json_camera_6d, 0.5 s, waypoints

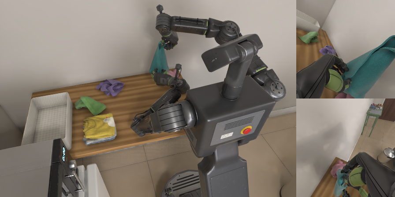R 90 -307 1184, -36 30 88, 91 -9 40, 0, tips 9 38 125, 21 52 126, 4 54 128, -13 47 122, -28 49 110. L 70 -166 1278, 0 -48 87, 100 -4 -2, 22, tips 16 -30 123, 21 -66 125, 4 -69 125, -13 -65 122, -27 -67 109. Base. Camera 1863, -3 -71 -71
{"right": {"position": [0.090, -0.307, 1.184], "rotation": [-0.198, -0.951, 0.238, 0.911, -0.089, 0.402], "gripper": 0.000, "thumb": [0.009, 0.038, 0.125], "index": [0.021, 0.052, 0.126], "middle": [0.004, 0.054, 0.128], "ring": [-0.013, 0.047, 0.122], "little": [-0.028, 0.049, 0.110]}, "left": {"position": [0.070, -0.166, 1.278], "rotation": [-0.039, -0.874, -0.484, 0.999, -0.035, -0.017], "gripper": 0.022, "thumb": [0.016, -0.030, 0.123], "index": [0.021, -0.066, 0.125], "middle": [0.004, -0.069, 0.125], "ring": [-0.013, -0.065, 0.122], "little": [-0.027, -0.067, 0.109]}, "base": [0.000, 0.000, 0.000]}

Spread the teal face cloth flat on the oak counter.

{"right": {"position": [0.090, -0.307, 1.184], "rotation": [-0.197, -0.951, 0.238, 0.911, -0.088, 0.402], "gripper": 0.000, "thumb": [0.018, 0.062, 0.116], "index": [0.020, 0.041, 0.121], "middle": [0.005, 0.043, 0.123], "ring": [-0.013, 0.047, 0.122], "little": [-0.028, 0.049, 0.110]}, "left": {"position": [0.071, -0.167, 1.282], "rotation": [-0.067, -0.865, -0.497, 0.994, -0.101, 0.042], "gripper": 0.031, "thumb": [0.015, -0.023, 0.124], "index": [0.021, -0.069, 0.125], "middle": [0.004, -0.070, 0.126], "ring": [-0.013, -0.071, 0.122], "little": [-0.027, -0.073, 0.109]}, "base": [0.000, 0.000, 0.000]}
